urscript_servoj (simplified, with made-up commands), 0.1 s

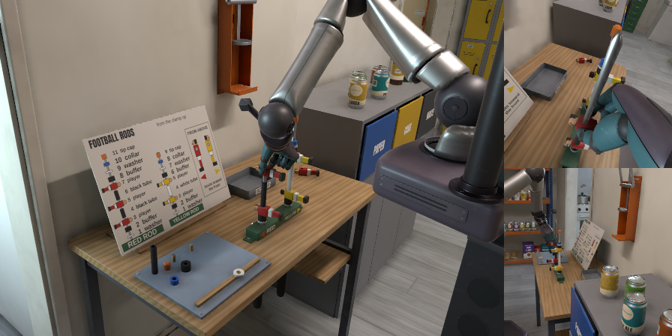R joints -6 57 50 113 91 -83 14, 446 184 188, 41 8 -91, 20 -98 0, 5, tips 16 33 124, 16 61 125, 7 45 62, -10 43 56, -22 42 51. Torso joints 722. Base. Camera -320 894 652, 69 -60 -41, -64 -77 4
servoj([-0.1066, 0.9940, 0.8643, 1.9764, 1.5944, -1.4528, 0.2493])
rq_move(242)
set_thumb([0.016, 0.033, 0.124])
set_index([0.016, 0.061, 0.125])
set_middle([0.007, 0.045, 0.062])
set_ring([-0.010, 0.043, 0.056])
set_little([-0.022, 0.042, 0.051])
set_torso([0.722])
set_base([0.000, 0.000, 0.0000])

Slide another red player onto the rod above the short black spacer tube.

servoj([-0.1220, 1.0355, 0.8335, 1.9662, 1.5615, -1.4389, 0.2769])
rq_move(255)
set_thumb([0.019, 0.051, 0.118])
set_index([0.018, 0.045, 0.119])
set_middle([0.007, 0.045, 0.063])
set_little([-0.021, 0.042, 0.051])
